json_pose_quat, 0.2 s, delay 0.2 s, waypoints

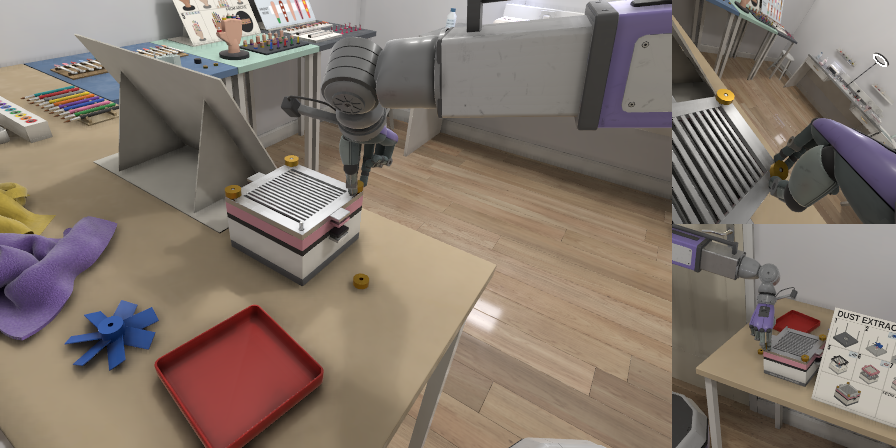R 658 -15 877, -1 0 -100, 23 -97 -1, 17, tips 15 30 122, 24 62 123, 6 62 123, -8 29 69, -16 30 59. Base. Camera 391 517 1216, 40 -71 -58, -85 -52 5
{"arm": {"position": [0.658, -0.015, 0.877], "rotation": [0.002, -0.993, -0.116, 0.003], "gripper": 0.017, "thumb": [0.015, 0.030, 0.122], "index": [0.024, 0.062, 0.123], "middle": [0.006, 0.062, 0.123], "ring": [-0.008, 0.029, 0.069], "little": [-0.016, 0.030, 0.059]}, "base": [0.000, 0.000, 0.000]}

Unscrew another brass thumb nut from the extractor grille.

{"arm": {"position": [0.657, -0.014, 0.878], "rotation": [0.003, -0.852, -0.524, 0.000], "gripper": 0.002, "thumb": [0.017, 0.051, 0.114], "index": [0.022, 0.053, 0.121], "middle": [0.006, 0.051, 0.119], "ring": [-0.008, 0.028, 0.065], "little": [-0.016, 0.030, 0.058]}}
